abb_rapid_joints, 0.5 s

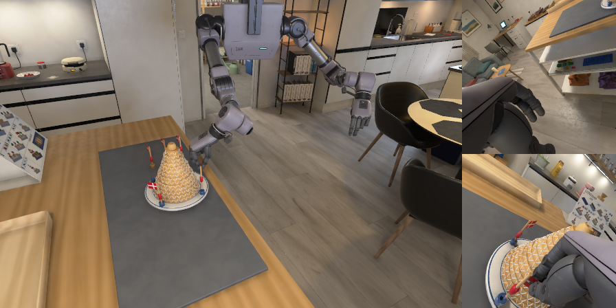R joints 47 -10 41 -46 -93 98, 633 -285 1002, 0 -4 -100, -2 -100 4, 0, tips 15 39 124, 21 50 126, 5 50 125, -12 43 55, -28 40 50. L joints -1 47 115 53 -69 -7, 470 399 1035, 0 0 -100, -91 42 0, 42, tips 15 -19 124, 23 -76 125, 5 -75 125, -11 -40 66, -27 -38 59. Torso joints 663. Base. Camera 1496 -276 1583, -84 10 -53, 12 99 1
T_ROB_R: MoveAbsJ [46.6,-9.6,40.8,-45.7,-93.4,98.0], vmax, fine, tool0;
T_ROB_R: g_MoveTo 0.0;
T_ROB_R: Set_thumb [14.8,38.9,124.3];
T_ROB_R: Set_index [20.7,50.4,125.6];
T_ROB_R: Set_middle [5.0,50.0,124.7];
T_ROB_R: Set_ring [-11.8,43.3,55.4];
T_ROB_R: Set_little [-27.8,40.2,50.4];
T_ROB_L: MoveAbsJ [-0.9,46.6,114.8,53.4,-69.3,-6.8], vmax, fine, tool0;
T_ROB_L: g_MoveTo 42.0;
T_ROB_L: Set_thumb [14.9,-18.5,124.2];
T_ROB_L: Set_index [23.1,-75.7,125.1];
T_ROB_L: Set_middle [5.0,-75.3,125.1];
T_ROB_L: Set_ring [-11.3,-40.4,65.8];
T_ROB_L: Set_little [-27.1,-37.7,59.1];
Set_torso [663.2];
Set_base [0.0,0.0,0.0];

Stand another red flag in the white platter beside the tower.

T_ROB_R: MoveAbsJ [43.4,-9.5,44.9,-45.7,-91.2,98.7], vmax, fine, tool0;
T_ROB_R: Set_thumb [16.0,50.2,120.6];
T_ROB_R: Set_index [19.7,43.8,123.2];
T_ROB_R: Set_middle [5.0,45.9,122.5];
T_ROB_R: Set_ring [-11.6,43.4,55.4];
T_ROB_R: Set_little [-27.3,39.5,51.0];
T_ROB_L: g_MoveTo 41.9;
T_ROB_L: Set_thumb [15.0,-18.4,124.2];
T_ROB_L: Set_index [23.5,-75.7,125.1];
T_ROB_L: Set_middle [5.0,-74.5,125.1];
T_ROB_L: Set_ring [-11.4,-40.4,65.9];
T_ROB_L: Set_little [-27.3,-37.5,58.4];
Set_base [0.0,-0.1,0.0];
